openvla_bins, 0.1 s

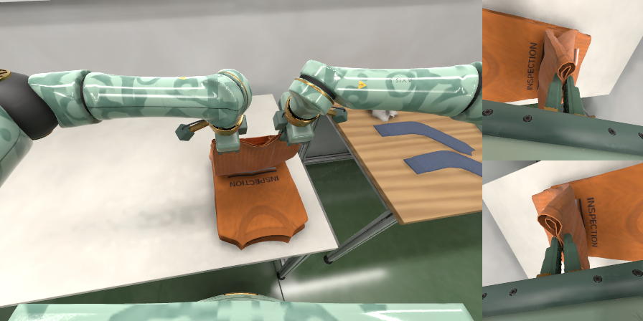R 114 -68 543, -7 26 96, 14 96 -25, 6. L -38 -49 529, -5 25 97, -14 -96 24, 5. Base. Head 0 52. Camera 1455, 0 -62 -79

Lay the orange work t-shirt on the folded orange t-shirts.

128 129 128 128 128 128 10 128 129 128 128 128 128 0 128 128 128 128 128
